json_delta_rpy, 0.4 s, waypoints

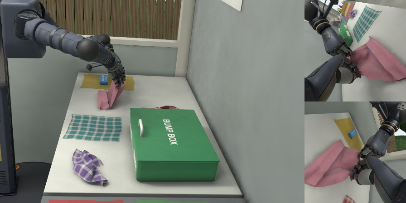R 500 -82 120, 42 -5 -91, 12 99 0, 0, tips 19 48 123, 21 62 124, 5 49 126, -12 51 121, -28 53 109. L 513 32 121, 43 -2 -90, 5 100 0, 0, tips 18 -46 124, 22 -59 125, 5 -51 126, -12 -50 121, -27 -52 109. Base. Camera 187 -1924 832, 25 89 -39, 97 -23 8

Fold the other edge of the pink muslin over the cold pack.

{"right": {"position": {"x": -41.9, "y": 3.5, "z": 1.5}, "rotation": {"roll": -1.1, "pitch": -7.9, "yaw": 0.3}, "thumb": {"thumb_x": -1.3, "thumb_y": 16.2, "thumb_z": -7.8}, "index": {"index_x": -0.4, "index_y": -6.5, "index_z": -2.0}, "middle": {"middle_x": 0.2, "middle_y": -7.5, "middle_z": -3.9}, "ring": {"ring_x": 0.0, "ring_y": 0.1, "ring_z": 0.0}, "little": {"little_x": 0.0, "little_y": 0.1, "little_z": 0.0}}, "left": {"position": {"x": -43.1, "y": 3.4, "z": 1.0}, "rotation": {"roll": -0.4, "pitch": -7.4, "yaw": 0.1}, "thumb": {"thumb_x": -0.1, "thumb_y": -18.2, "thumb_z": -8.4}, "index": {"index_x": -0.8, "index_y": 9.2, "index_z": -3.2}, "middle": {"middle_x": 0.3, "middle_y": 6.5, "middle_z": -3.3}, "ring": {"ring_x": 0.0, "ring_y": 0.1, "ring_z": 0.0}, "little": {"little_x": -0.1, "little_y": 0.0, "little_z": 0.0}}}
